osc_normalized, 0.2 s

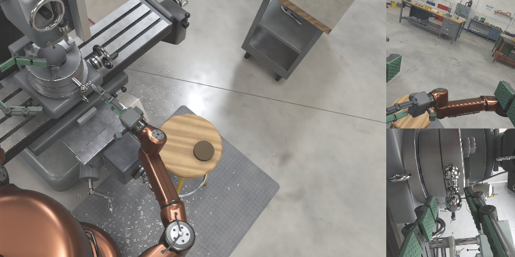R 485 378 1055, -21 98 0, -15 -3 99, 45. L 304 310 1379, 85 -51 -14, -51 -86 6, 138. Camera 235 -219 2225, 35 23 -91, 79 -59 16

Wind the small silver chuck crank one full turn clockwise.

[0.002, -0.019, 0.001, 0.000, 0.000, 0.000, 0.34, -0.002, -0.001, 0.001, 0.000, 0.000, 0.000, -1.00]
